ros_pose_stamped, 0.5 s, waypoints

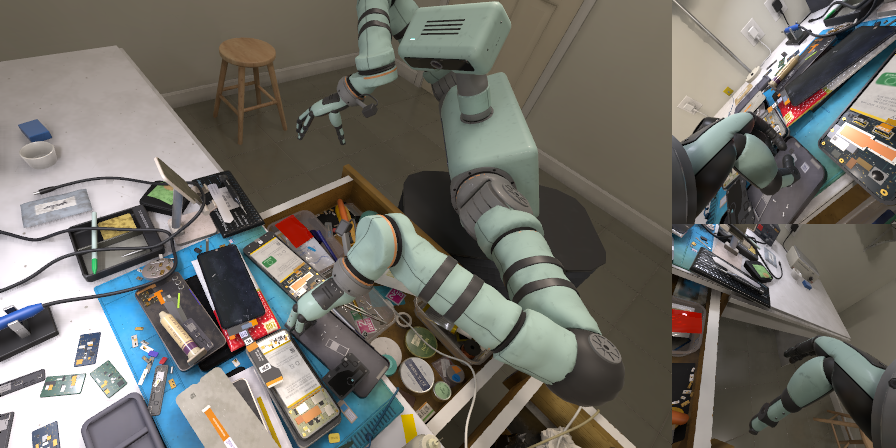R 505 34 834, -5 0 -100, 100 0 -5, 81, tips 13 -10 103, 18 89 104, 3 90 105. L 460 467 775, 6 -2 -100, -70 -71 -3, 3, tips 15 -28 90, 15 -50 91, 5 -36 62. Camera 460 755 1342, -3 -67 -74, -98 -11 14
right_pose: {position: {x: 0.5049, y: 0.0344, z: 0.8339}, orientation: {x: -0.706, y: -0.708, z: 0.016, w: 0.016}}
right_gripper: {position: 0.0806}
right_thumb: {thumb_x: 0.0126, thumb_y: -0.0103, thumb_z: 0.1033}
right_index: {index_x: 0.0178, index_y: 0.0890, index_z: 0.1043}
right_middle: {middle_x: 0.0034, middle_y: 0.0896, middle_z: 0.1053}
left_pose: {position: {x: 0.4599, y: 0.4670, z: 0.7745}, orientation: {x: -0.925, y: 0.379, z: -0.032, w: 0.002}}
left_gripper: {position: 0.0028}
left_thumb: {thumb_x: 0.0148, thumb_y: -0.0278, thumb_z: 0.0895}
left_index: {index_x: 0.0152, index_y: -0.0501, index_z: 0.0909}
left_middle: {middle_x: 0.0051, middle_y: -0.0364, middle_z: 0.0620}

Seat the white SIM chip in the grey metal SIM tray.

right_pose: {position: {x: 0.5049, y: 0.0344, z: 0.8338}, orientation: {x: -0.706, y: -0.708, z: 0.012, w: 0.012}}
left_pose: {position: {x: 0.4599, y: 0.4670, z: 0.7685}, orientation: {x: -0.925, y: 0.379, z: -0.032, w: 0.001}}
left_gripper: {position: 0.0046}
left_thumb: {thumb_x: 0.0146, thumb_y: -0.0270, thumb_z: 0.0899}
left_index: {index_x: 0.0148, index_y: -0.0511, index_z: 0.0913}
left_middle: {middle_x: 0.0056, middle_y: -0.0368, middle_z: 0.0624}
